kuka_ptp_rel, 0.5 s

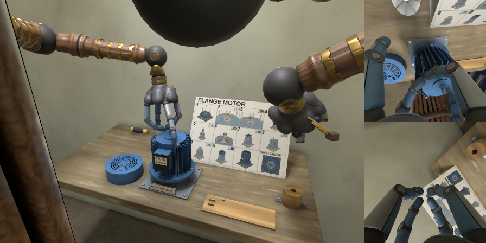R joints 73 103 -130 146 5 -75 11, 579 -412 288, 78 -26 -57, 12 95 -27, 19, tips 0 -19 179, 19 0 178, 0 19 178, -20 0 178. L joints 37 81 -102 108 89 -76 -157, 582 58 193, -15 -14 -98, 68 -73 1, 3, tips 0 11 163, 116 0 177, 1 -12 163, -116 0 177. Torso joints 418. Base. Camera -138 -316 569, 85 35 -39, 37 -93 -2

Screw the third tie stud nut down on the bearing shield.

R: GRIP(19.2)
L: PTP_REL {A1 -0.12, A2 0.09, A3 0.21, A4 -0.21, A5 0.57, A6 -0.37, A7 -1.74}
L: GRIP(0.0)
